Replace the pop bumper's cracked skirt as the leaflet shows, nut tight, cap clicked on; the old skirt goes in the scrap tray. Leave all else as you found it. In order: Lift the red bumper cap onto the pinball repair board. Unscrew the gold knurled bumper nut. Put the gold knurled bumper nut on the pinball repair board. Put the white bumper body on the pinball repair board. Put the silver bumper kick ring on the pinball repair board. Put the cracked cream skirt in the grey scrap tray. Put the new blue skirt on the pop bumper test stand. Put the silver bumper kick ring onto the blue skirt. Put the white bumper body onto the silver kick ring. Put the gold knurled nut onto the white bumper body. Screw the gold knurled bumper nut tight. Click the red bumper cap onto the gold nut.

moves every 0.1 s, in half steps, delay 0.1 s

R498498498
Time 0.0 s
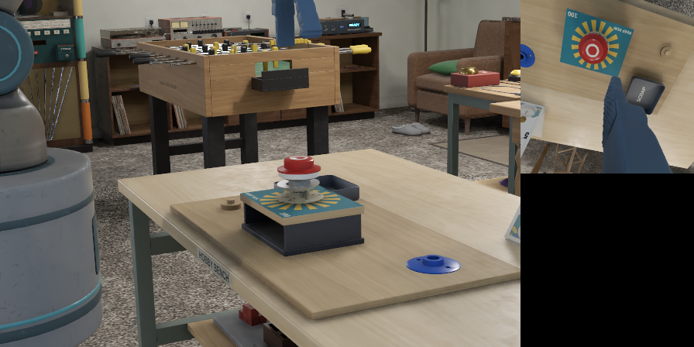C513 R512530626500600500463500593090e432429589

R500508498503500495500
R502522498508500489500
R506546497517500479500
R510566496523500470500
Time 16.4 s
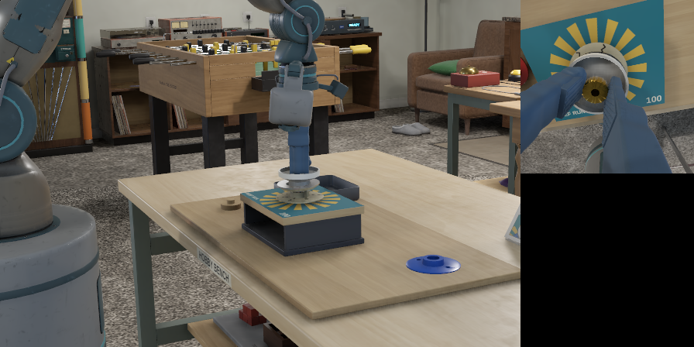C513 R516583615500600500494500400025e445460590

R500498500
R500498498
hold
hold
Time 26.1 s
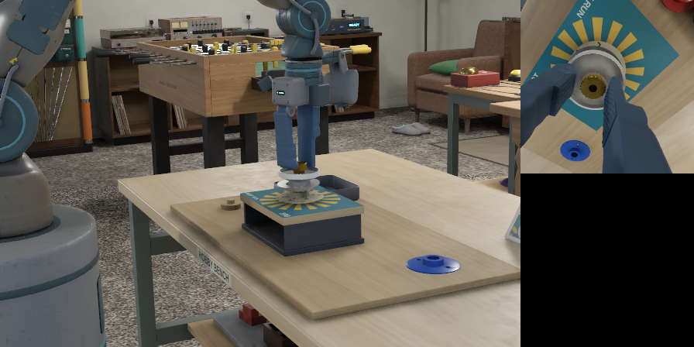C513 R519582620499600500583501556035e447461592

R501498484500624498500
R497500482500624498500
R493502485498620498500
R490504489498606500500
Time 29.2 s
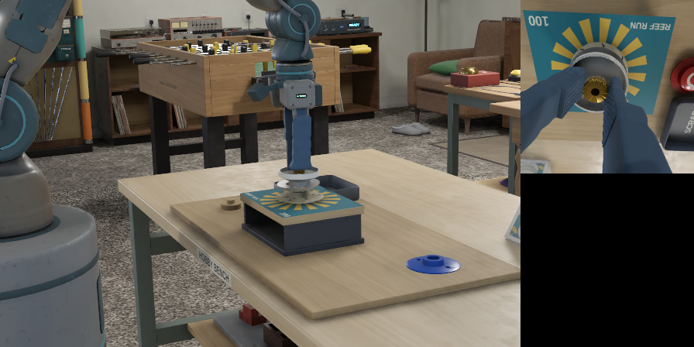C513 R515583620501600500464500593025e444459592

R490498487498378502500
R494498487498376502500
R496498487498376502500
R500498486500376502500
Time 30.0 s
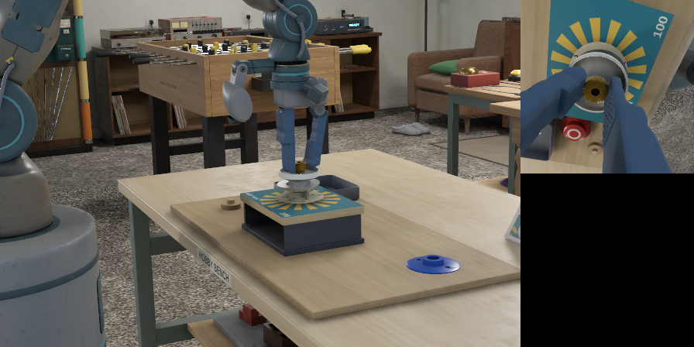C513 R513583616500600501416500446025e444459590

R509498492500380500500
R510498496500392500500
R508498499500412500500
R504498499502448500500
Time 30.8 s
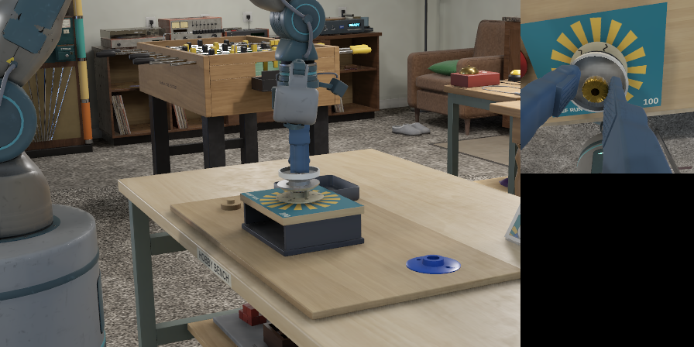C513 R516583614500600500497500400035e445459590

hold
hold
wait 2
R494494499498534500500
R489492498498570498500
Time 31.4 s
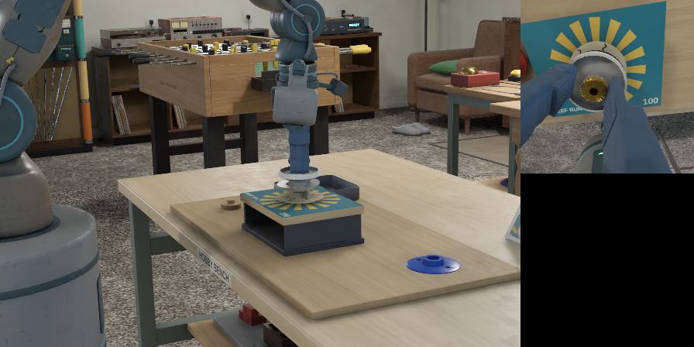C513 R516583614500600500495500400035e445459590

R486492500500600498500
R483492505500614500500
R485494508500622500500
R488496512498624500500
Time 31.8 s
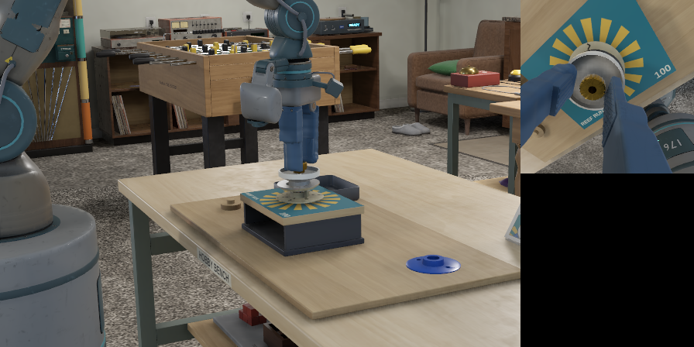C513 R513581615500600500430500429035e442458589

R490498516500624500500
R495498517500622500500
R499498516500624500500
R503498516500624500500
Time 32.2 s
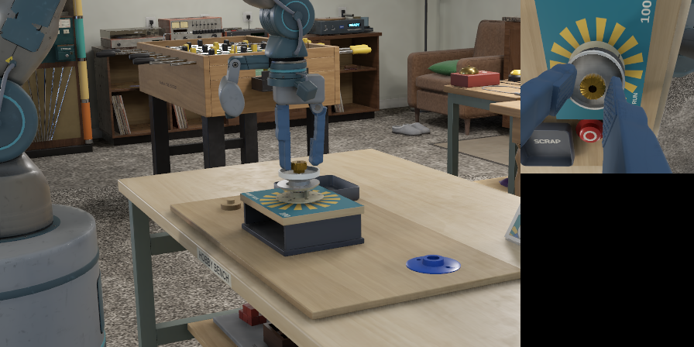C513 R512581617500600500400500499035e442458590

R504498513500624500500
R508498513500624500500
R512498510500624498500
R513498508500622498500
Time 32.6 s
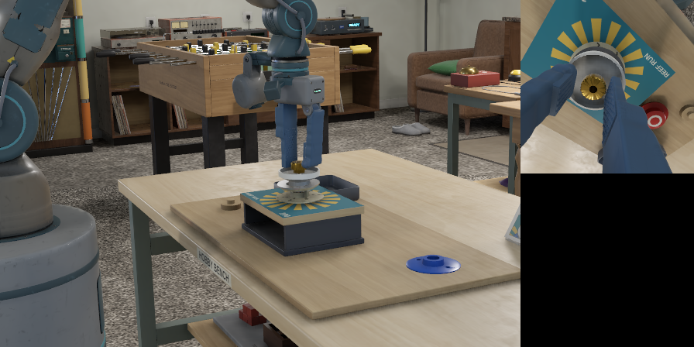C513 R514582621500600500445500584035e444459592

R512498502500622500500
R514496500500624500500
R515498495500624498500
R513498492498624498500
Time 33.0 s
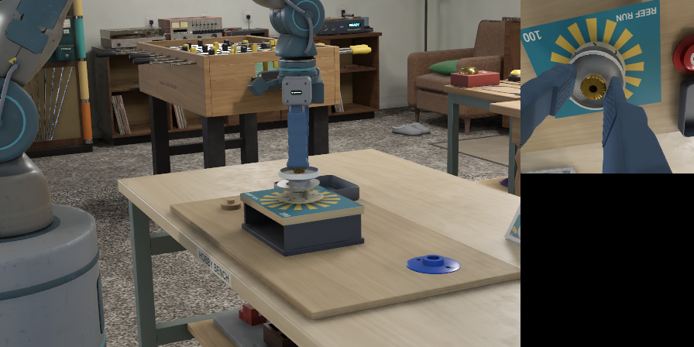C513 R516582621499600500520500598035e446460593

R512498488498624498500
R510496486500622498500
R506498485500622498500
R501498484500624500500
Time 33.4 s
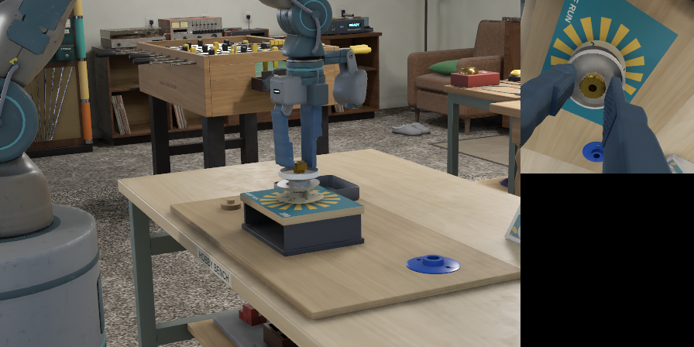C513 R520581619500600500593500537035e447461592

R497500484500624500500
R493502485498620498500
R490504487498608498500
R489502494498588500500
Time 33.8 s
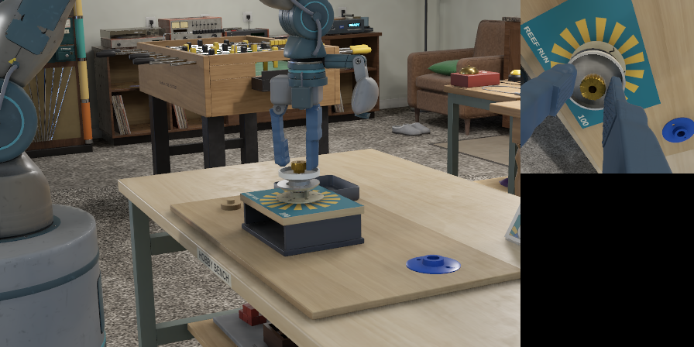C513 R519582616500600500592500461035e447461591

R491500497500552500500
R496500499500520500465
hold
R498498500
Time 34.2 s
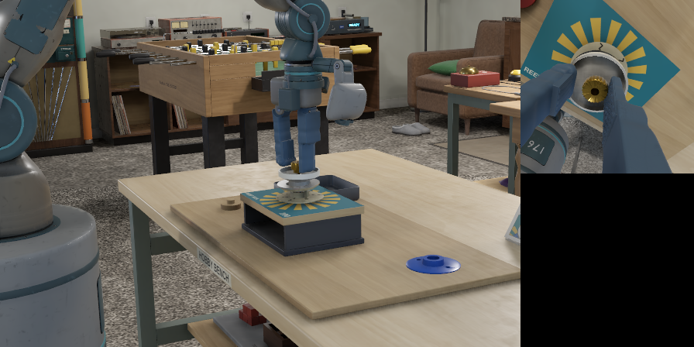C513 R518583615500600500568500427035e447460590

hold
hold
hold
hold
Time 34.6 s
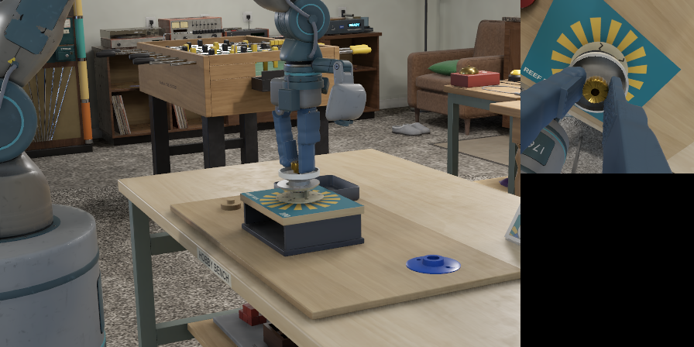C513 R518583616500600500568500427025e447460590

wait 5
R500496502500466500500
R503496506500430500500
R501496508502400500500
R500496510502386502500
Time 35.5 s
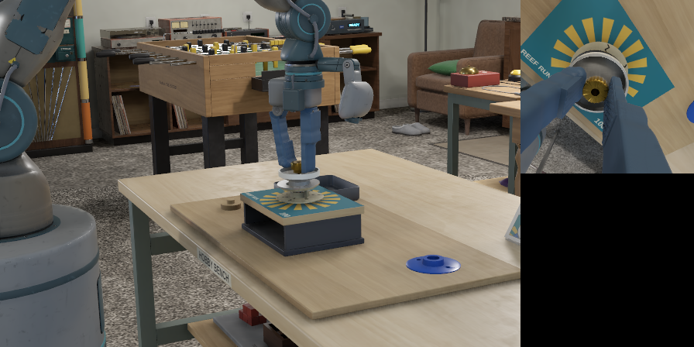C513 R519583616500600500588500452025e447461591

R498496511500378502500
R496496511502376502500
R493496509502376502500
R491496508500376502500
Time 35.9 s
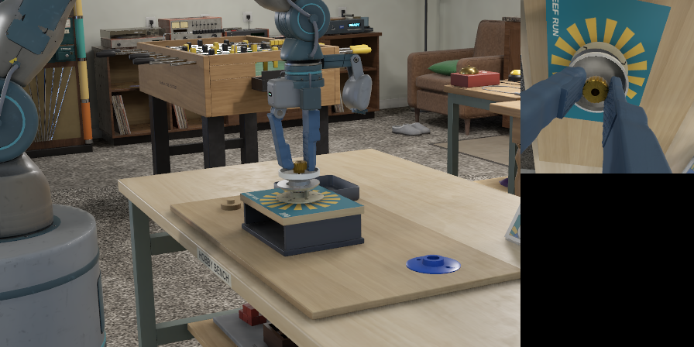C513 R519583619501600500588499547025e447461592

R489496506500376502500
R487496504501376504500
R486496500501376504500
R486496498500376502500
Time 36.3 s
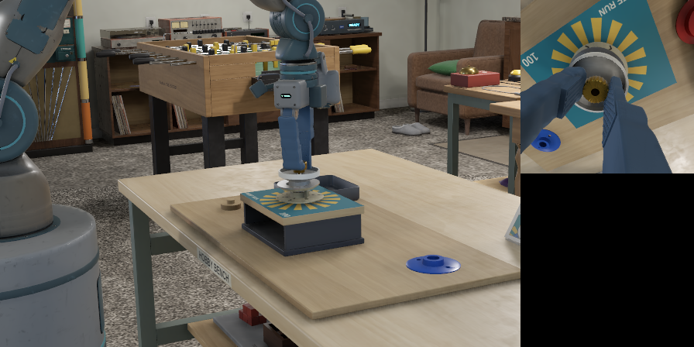C513 R516583621501600500519500598025e445460592

R487496496500376502500
R487496492500376502500
R488496490500376502500
R490496489498378502500
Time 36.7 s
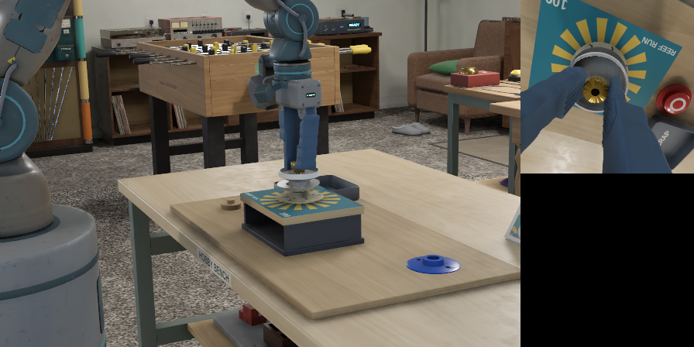C513 R514583620501600501435500576025e444459592

R494496487498378502500
R496496487500376502500
R500496486500376500500
R502496486500376500500
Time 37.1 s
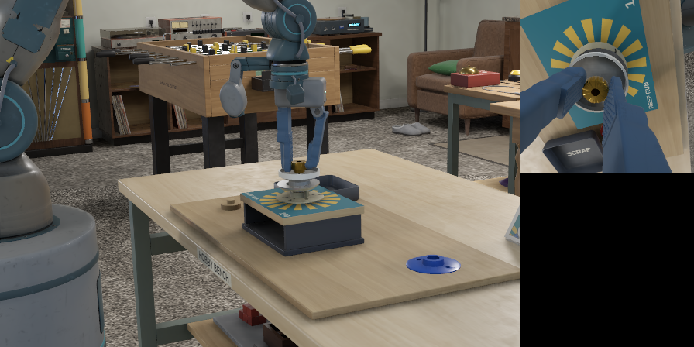C513 R513583617500600501400500498025e443459591

R504496487500376500500
R506496489500376500500
R509496491500378500500
R511496492500380500500
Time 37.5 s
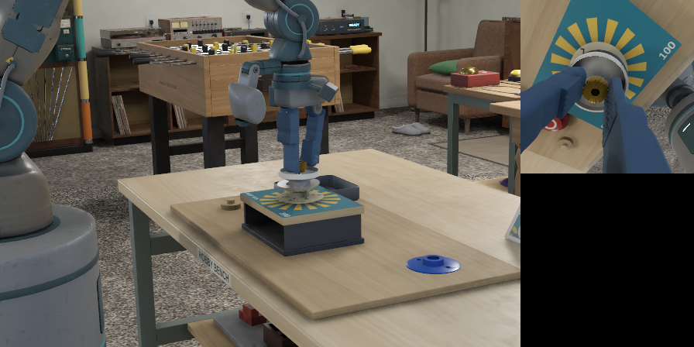C513 R514583615500600500438500421025e444459590

R510496496500392500500
R508496499500412500500
R504496499500448500500
R502496500500480500510
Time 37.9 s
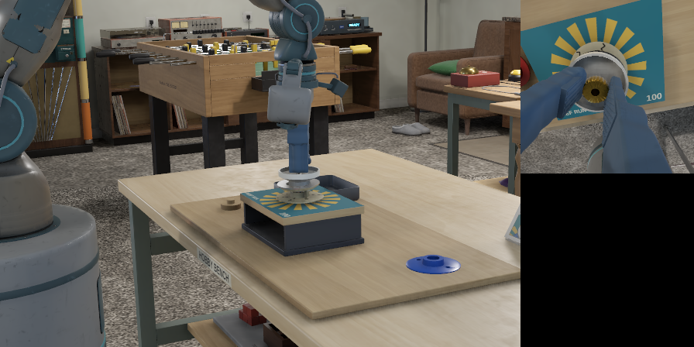C513 R516583615500600500496500400025e445459590

R500496498
R499496496
hold
hold
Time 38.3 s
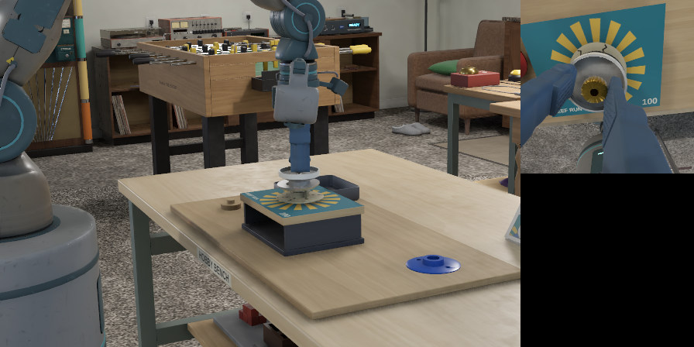C513 R516582614500600500497500400035e445459590

R496498499
hold
hold
hold
R494496499500534500500
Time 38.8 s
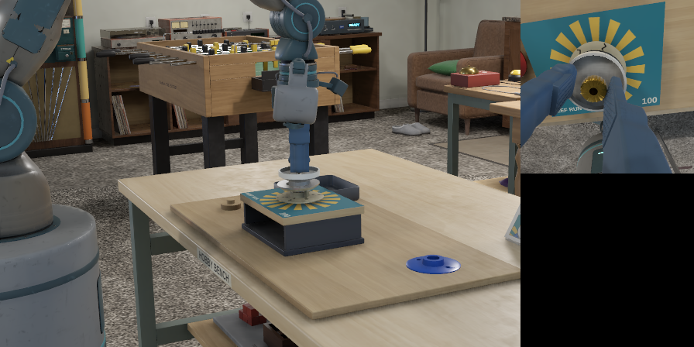C513 R516582614500600500497500400035e445459590

R490494500500570500500
R484492501500600498500
R483490505500614498500
R483492509500622500500
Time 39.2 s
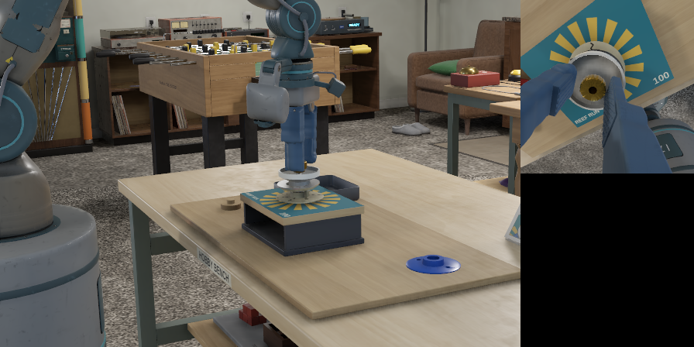C513 R514582614500600500447500415035e443458589

R488496512500624500500
R492500515500624500500
R495498517500624500500
R499498516500624500500
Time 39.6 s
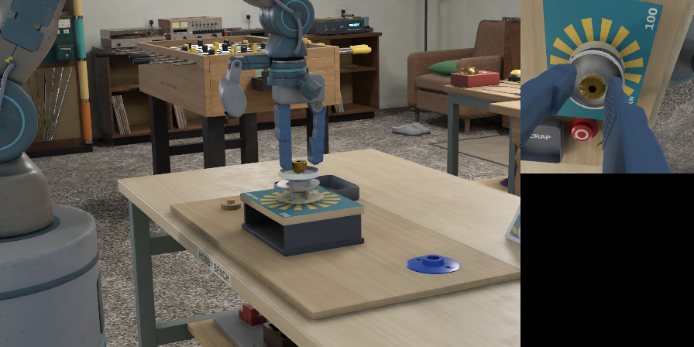C513 R512581617500600500400500499035e442458590

R503498516500624500500
R504498513500622500500
R508498513500622500500
R512498510500624500500
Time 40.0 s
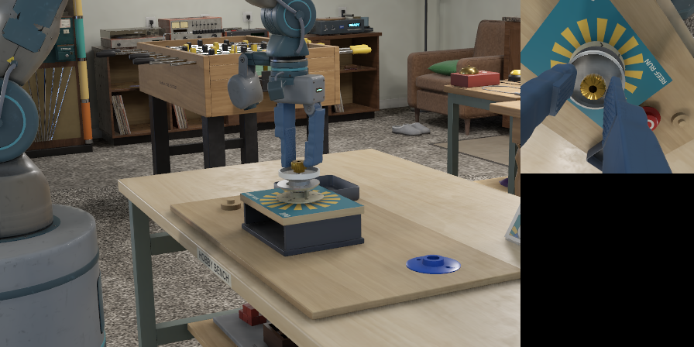C513 R513581621500600500436500577035e443459592

R513498508500624500500
R514496502500624498500
R514496500500624498500
R513498496500624498500
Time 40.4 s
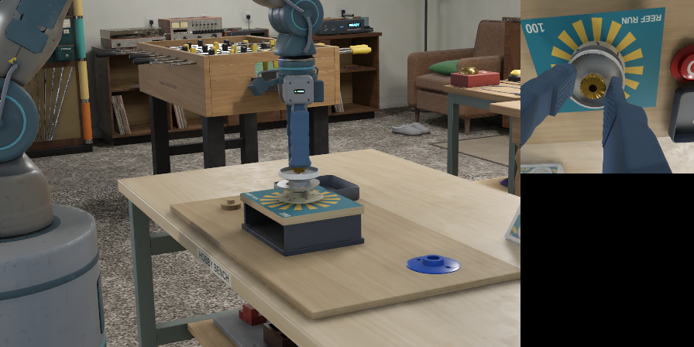C513 R516581622500600500520500598035e445460593

R513498492500624500500
R512498488500622500500
R510498486498622498500
R506498485498624498500
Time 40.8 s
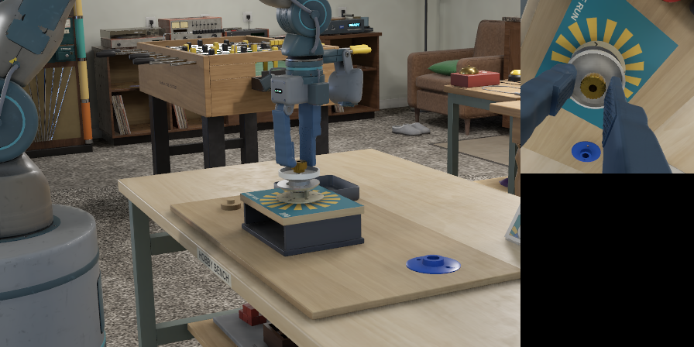C513 R519581620500600500588500547035e447461592

R501498484498624498500
R497500482500624498500
R493502485500620500500
R490502489500608500500
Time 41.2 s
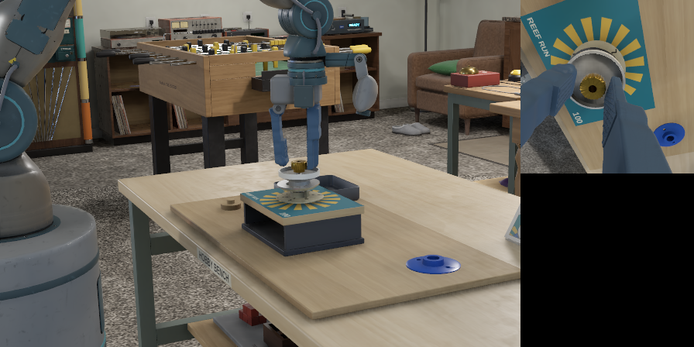C513 R519582616500600501592500461035e447461591

R489502494498588500500
R491502497498552498500
R496500499498518500465
R498498500500502500500
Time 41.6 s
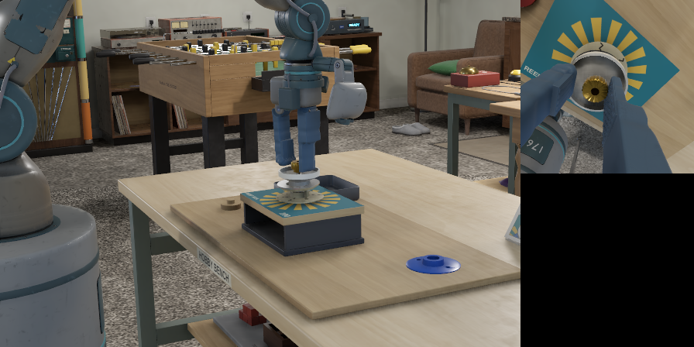C513 R518582615500600500568500427035e446460590

R498498500
hold
hold
hold
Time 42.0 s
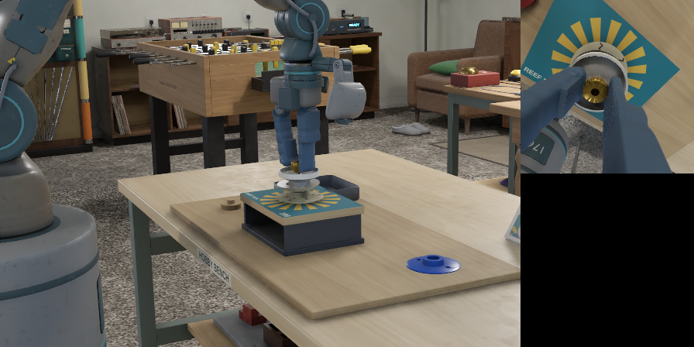C513 R518583616500600500568500427025e446460591

R500498502500472502500
R501498504502440502500
R501498508502410502500
R502498510502392502500
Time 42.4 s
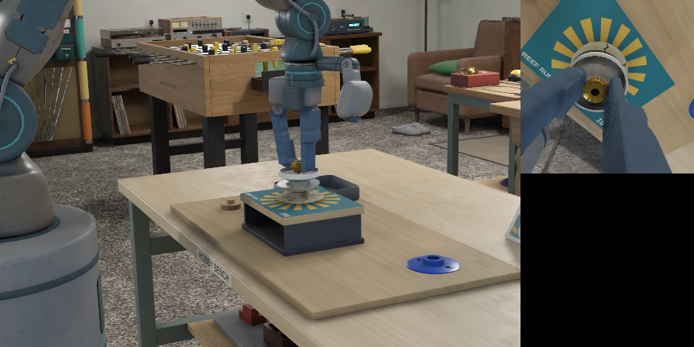C513 R519582617500600499590500457025e447461591

R498498511502384502500
R496498511502382502500
R494498511502382502500
R491498509503382504500
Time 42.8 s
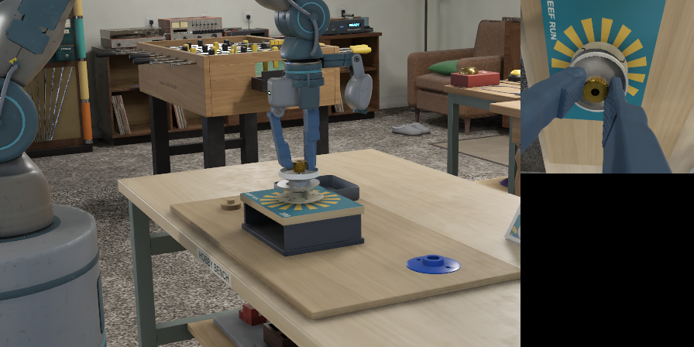C513 R519582619501600499592499539025e447461592

R489498508501382504500
R489498506501382504500
R486498502500382502500
R486498500500382502500
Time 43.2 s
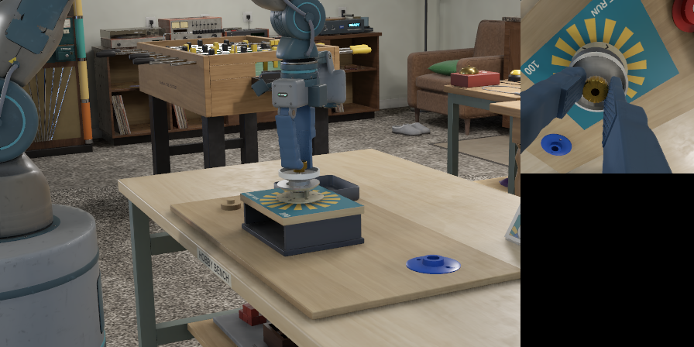C513 R517582621501600500532500595025e445460592

R486498498500382502500
R487498494500382502500
R489498492498382502500
R488498490498382502500
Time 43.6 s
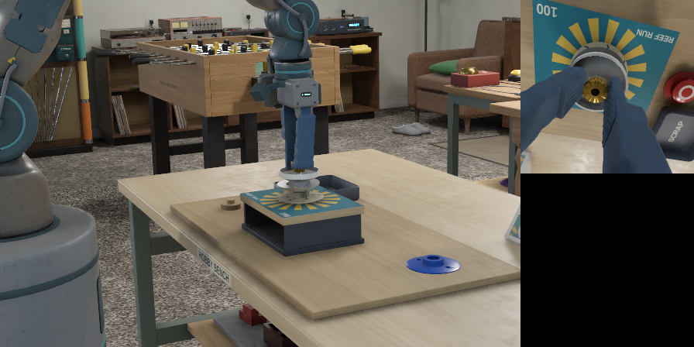C513 R514582620501600501450500587025e444459592

R492498489498382502500
R494498487498382502500
R496498487498382502500
R498498486498382502500
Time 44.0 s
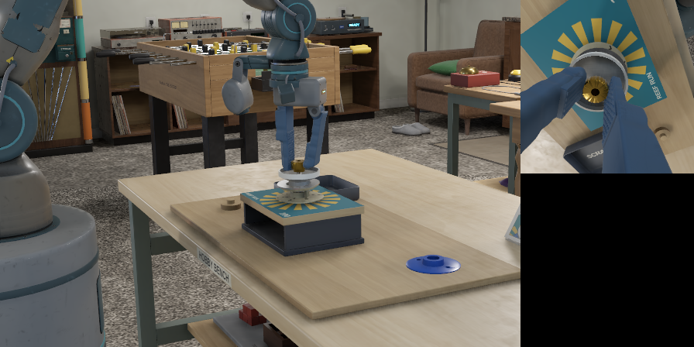C513 R513582618500600501402500520025e443458591

R502498488500382500500
R504498487500382500500
R506498489500382500500
R507498491500386500500
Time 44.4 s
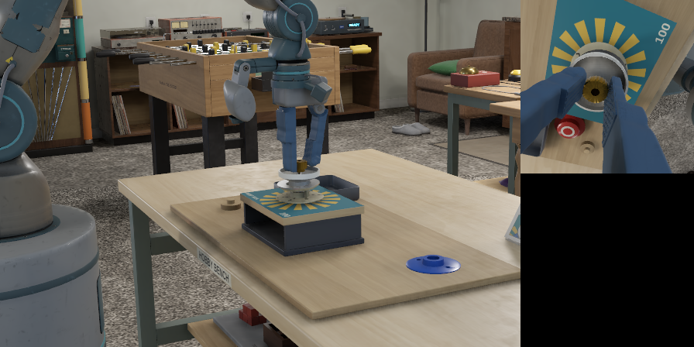C513 R514582616500600500421500439025e444459590

R507498493500402500500
R505496495500422500500
R502494498500456498500
R500492500500484498500
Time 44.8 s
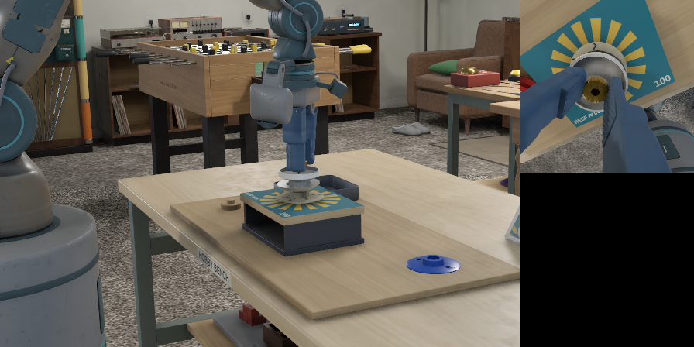C513 R515582615499600500464500407025e444459590

R498492500
hold
hold
R496482501500502500500
R492468503500506500500
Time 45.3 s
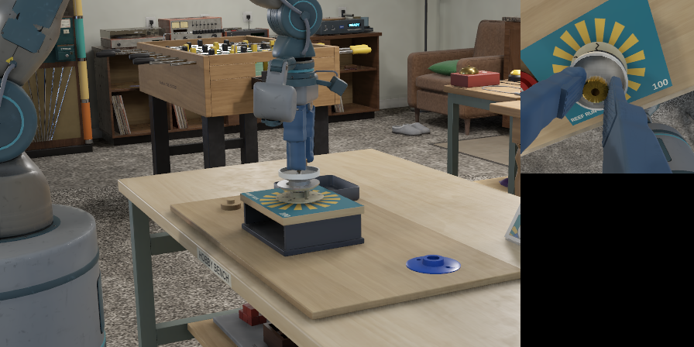C513 R515581615500600500466500406025e443458590

R476466516500514500500
R459476533500526500500
R439496550500540500500
R424514559500552500500
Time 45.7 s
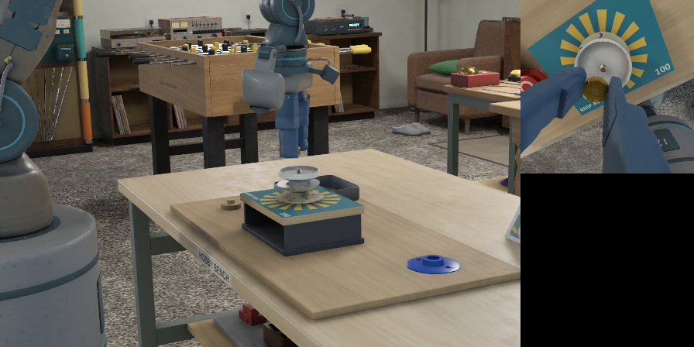C513 R511576618500600500456500410025e439456590

R419530562500560500500
R421536563502566502500
R425542561502570502500
R428548558502572500500
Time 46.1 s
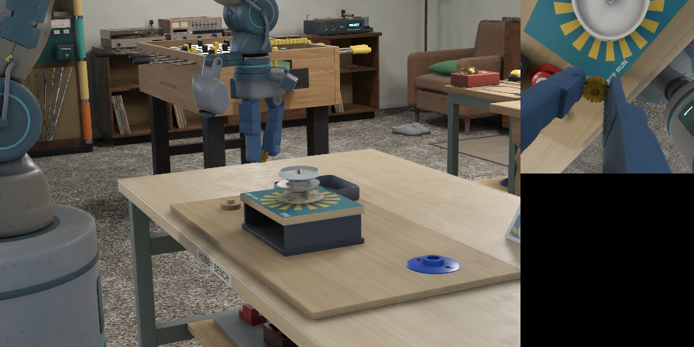C513 R494583633500600500420500441025e433455596

R432558554502570500500
R437568549502566502500
R451578536502556502500
R466580526502546500500
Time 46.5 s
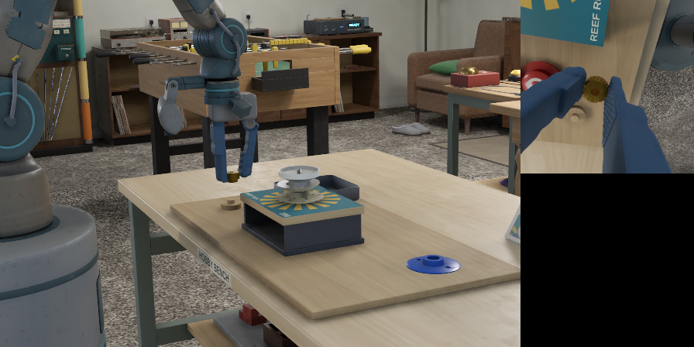C513 R481594642500600500402500480025e433457603

R480566513502532500500
R491544506502518500500
R496520499502508500500
hold
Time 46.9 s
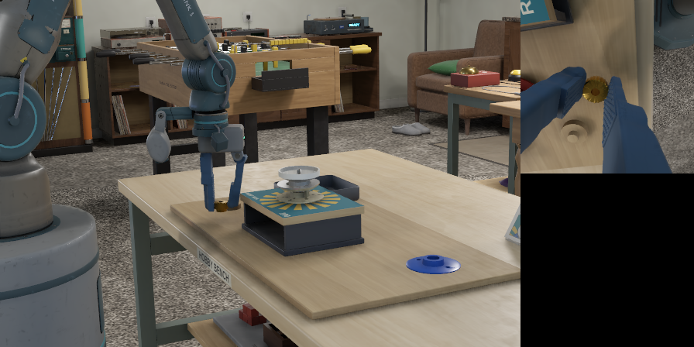C513 R477608646500600500400500505025e439463612

hold
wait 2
R500498498
hold
R502500498
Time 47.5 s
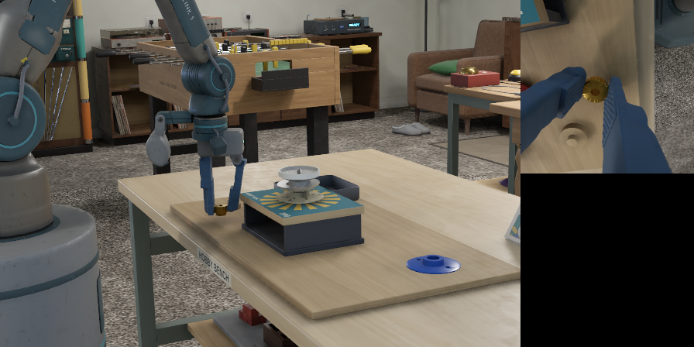C513 R476609646500600501400500506025e439463612

hold
hold
hold
R497502496
R496508499
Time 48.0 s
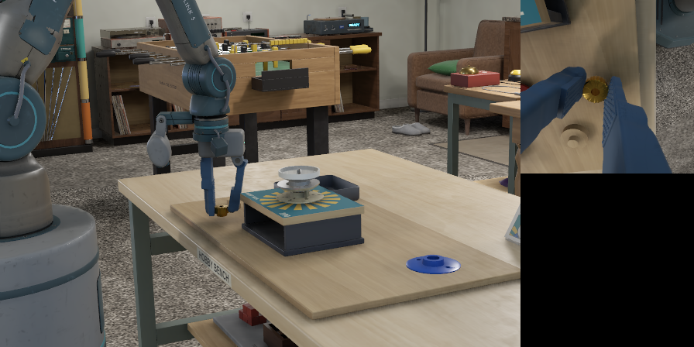C513 R477609646500600501400500506025e440464612

R498512498
R498510498
hold
R498500498500500500510
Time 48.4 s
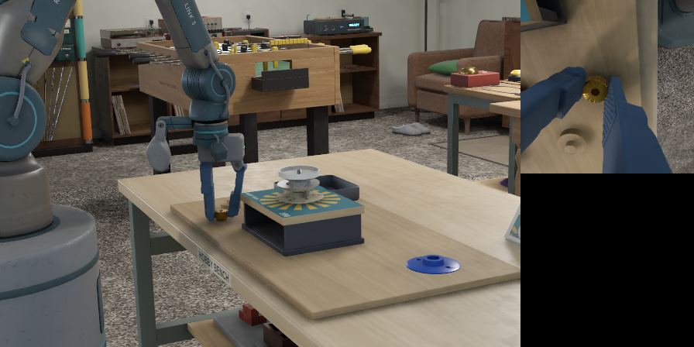C513 R476612646500600500400500506025e441465613

R500498498
R500498498
hold
hold
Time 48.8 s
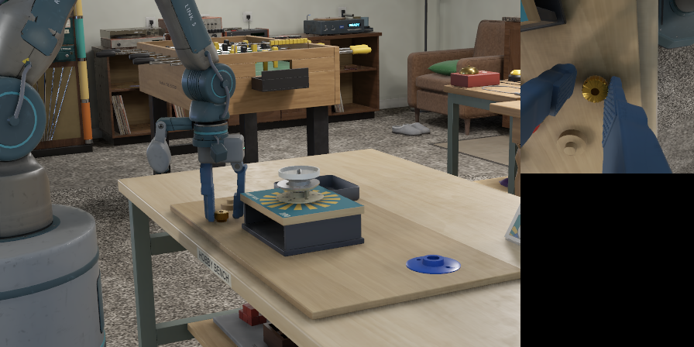C513 R476612646500600500400500506035e441465613

hold
R496480499
R496460499500502500540
R496432499502508500540
R500412498504514501540
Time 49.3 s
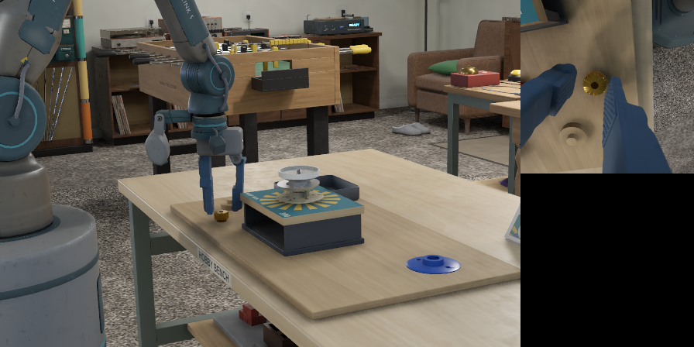C513 R476605646500600501400500508038e437461609

R504394497506520501540
R507388495508526501532
R511386492508530501500
R517386491510534500500
